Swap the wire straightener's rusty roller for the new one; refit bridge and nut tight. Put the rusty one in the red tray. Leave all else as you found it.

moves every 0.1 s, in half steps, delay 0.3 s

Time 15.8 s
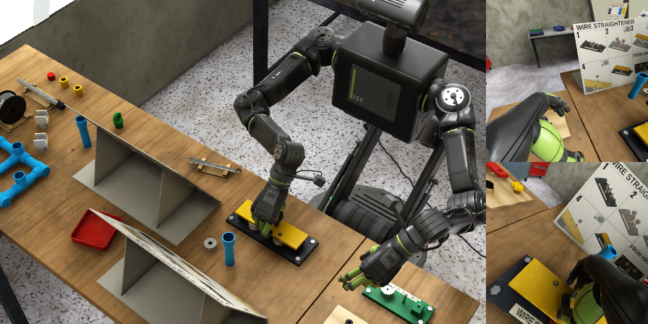C547 R512864525500600501446501416007t517532606i518563608m506543574r490540566l479539560e500835617 L563841478459585533562500579071t515496624i524411625m506410625r490460566l479461560e641844526

R546500506
R569498474
R541496462
R507498469
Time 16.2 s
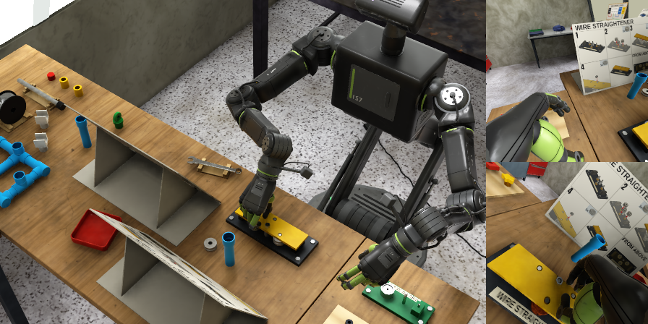C547 R510864531501600500446500416007t517531606i518564608m506543574r490540566l479539560e497838621 L562841479459585533562500578071t515496624i524411625m506410625r490460566l479461560e641844526

R453496500
R432496530
R458498542
R496500538
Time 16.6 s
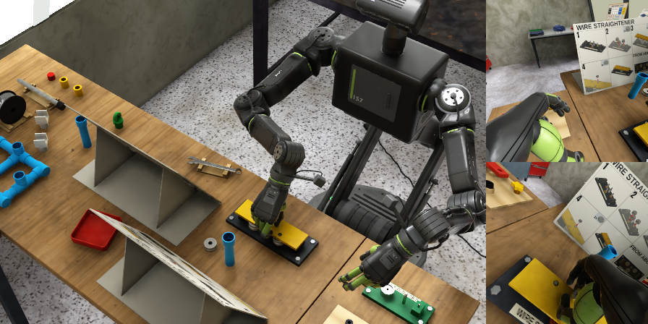C547 R512864526500600501446501416007t517531606i518563608m506543574r490540566l479539560e500836617 L563841478459585533562500579071t515496624i524411625m506410625r490460566l479461560e641844526

R548500506
R569498476e536502457
R543496462
R505498468
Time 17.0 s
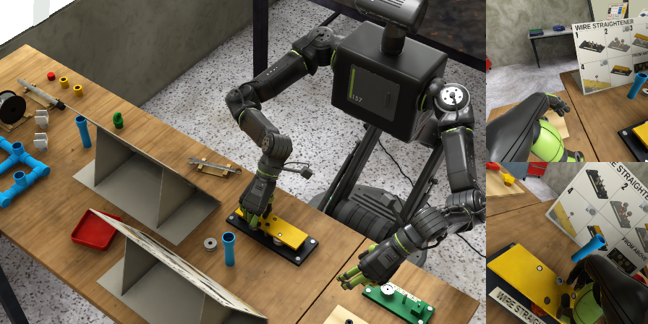C547 R512864531500600500445500416009t517531606i517567609m506543574r490540566l479539560e497837621 L562841478459585533562500578071t515496624i524411625m506410625r490460566l479461560e641844526

R451496499
R432498530
R458498542
R498500536
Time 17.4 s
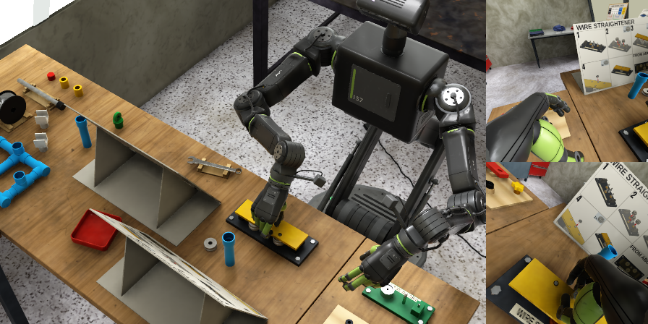C547 R512864526500600501446501416007t518531606i518563608m506543574r490540566l479539560e500836617 L563841478459585533562500579071t515496624i524411625m506410625r490460566l479461560e641844526

R548498504
R569498476e533502460
R541496464e536498459
R498498471i501496498
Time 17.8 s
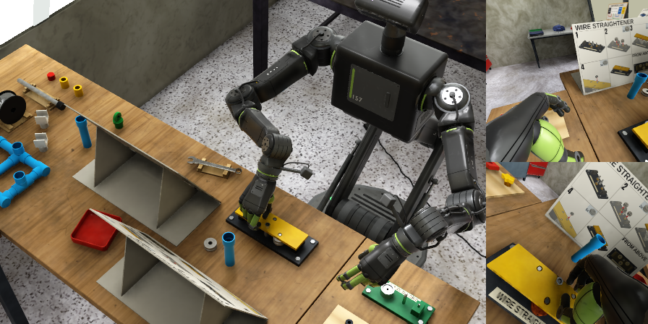C547 R512864530500600500445500416009t517531606i517567609m506543574r490540566l479539560e497837621 L562841478459585533562500578071t515496624i524411625m506410625r490460566l479461560e641844526

R453496500
R430498528
R449498526
R479498510
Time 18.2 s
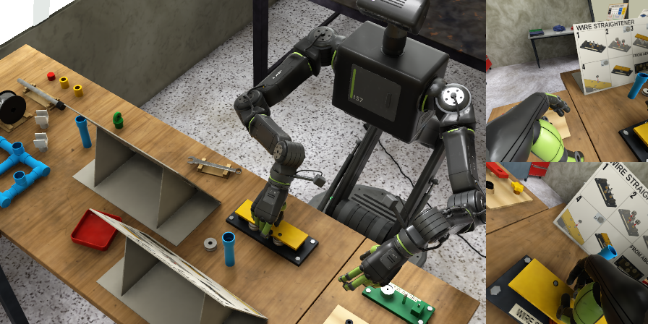C547 R512864526500600501446501416007t517531606i518563608m506543574r490540566l479539560e500836617 L563841478459585533562500579071t515496624i524411625m506410625r490460566l479461560e641844526

hold
hold
hold
hold
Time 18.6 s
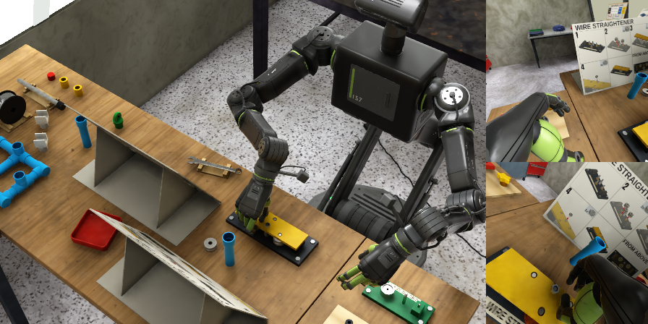C547 R505864528501600500446500416007t517531606i518563607m506543574r490540566l479539560e497836620 L562841478459585533562500579071t515496624i524411625m506410625r490460566l479461560e641844526

hold
R499500504
hold
hold
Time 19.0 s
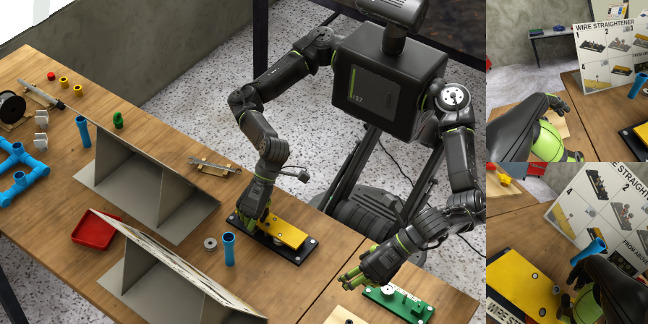C547 R505864528500600500446500416007t517531606i518563607m506543574r490540566l479539560e497836620 L562841478459585533562500579071t515496624i524411625m506410625r490460566l479461560e641844526

R500498502
hold
R504498509500504500500t500498500i499501500
R514498519500514500500
R519498516500522500500i500501500
R520498504500524500500
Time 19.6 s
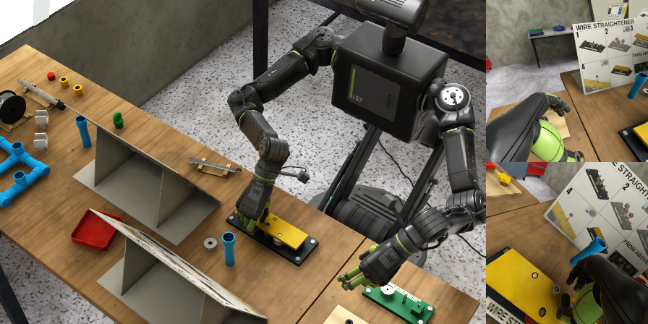C547 R505864529500600500446500416007t517531606i518563607m506543574r490540566l479539560e497836621 L562841478459585533562500579071t515496624i524411625m506410625r490460566l479461560e641844526

R518498494500524500500e518482473
R515498489500524500500e519472471
R512496492500518500500e515476479
hold
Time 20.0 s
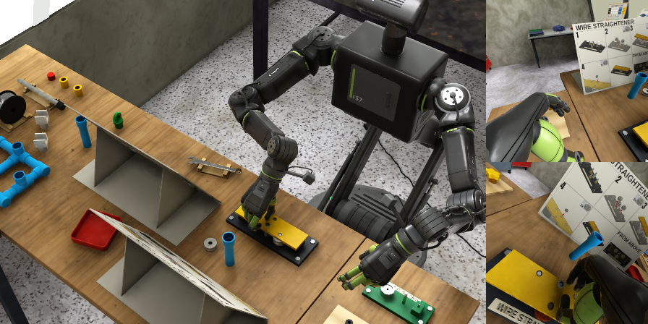C547 R509864530501600500433500426009t517530606i518564608m506543574r490540566l479539560e499835618 L562841478459585533562500578071t515496624i524411625m506410625r490460566l479461560e641844526

R502496502500502500500
R499498504
hold
Rt500505500i500495500
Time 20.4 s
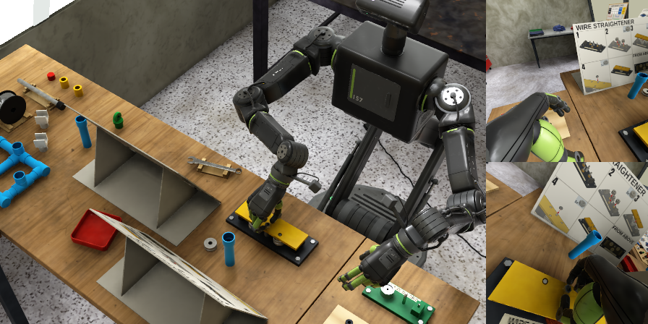C547 R511864528500600500425500433009t517530606i518564608m506543574r490540566l479539560e501832615 L562841478459585533562500579071t515496624i524411625m506410625r490460566l479461560e641844526

hold
Ri500495500
Rt500502500i500500499
Ri500501500
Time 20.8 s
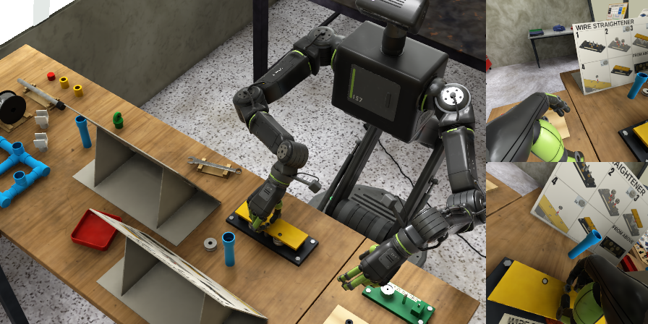C547 R511864528500600500425500433004t517533606i518561608m506543574r490540566l479539560e501832615 L562841478459585533562500578071t515496624i524411625m506410625r490460566l479461560e641844526

Rt500497500i500498500
Rt501500499i501495499m500500499r500500499l500500499
Rt501503498i501493497m500500497r500500497l500500497
R500492502t500505497i501493496m500500497
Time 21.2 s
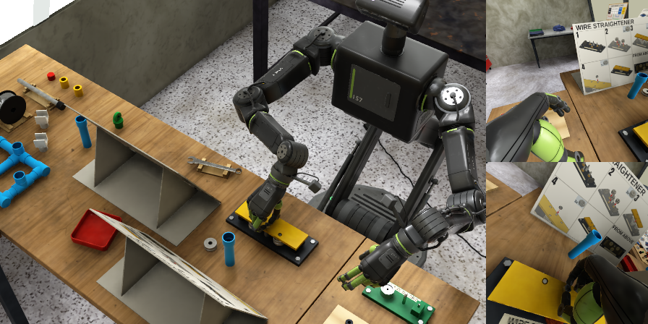C547 R511864529500600500425500433004t517533606i518561608m506543574r490540566l479539560e501832615 L562841478459585533562500578071t515496624i524411625m506410625r490460566l479461560e641844526

R502482502t500505498i501493497m500500497r500500497l501500497
R501468506m500500497r500500497l501500498 L494496511
R500458508500498500500m500500497r500500497l501500498 L483496523498500498500
R496450520500494500500m500500497r500500497l500500498 L469496536497500495500
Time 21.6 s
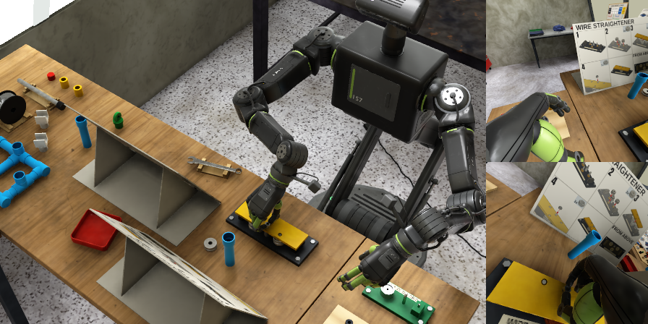C547 R511862528500600500425500433001t518534605i518558607m506543570r490540562l479540556e501831615 L562841478459585533562500579071t515496624i524411625m506410625r490460566l479461560e641844526

R491446539500492500500m500500497r500500497l500500498 L459496548497500495500
R486452563500490500500 L448498560497500495500
R482468584500486500500m500500497r500501498l500501498 L442498569497500495500
R479488596500484500500e448520579 L434500576497502495500
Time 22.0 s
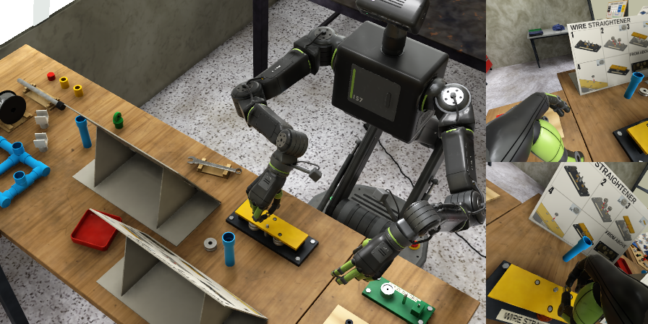C547 R510853533500600500428500431001t517534606i518558608m506543567r490540559l479540554e498826618 L556841485461586531562499579071t515496624i524411625m506410625r490460566l479461560e638845526

R480510602500484498500 L429502581497502493500
R480530598500486498500m500501498r499501499l500501499 L429506583495500493500
R480546592502486500500 L429508583495500495500
R484558581502488500500 L429512583497500495500e446498515
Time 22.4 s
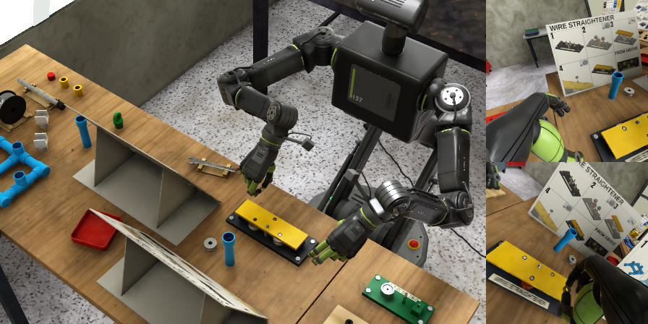C547 R506850552500600499436499423001t517534606i518558608m506543564r491540558l479541552e487829634 L542842500465589530562498578071t515496624i524411625m506410625r490460566l479461560e629847528

R489562561500490498500m500501500r500502499 L429516581497500493500
R493560541500492500500 L437520574497500495500
R494556527502494500500 L445526566497500495500
R499546514 L456530552497500495500
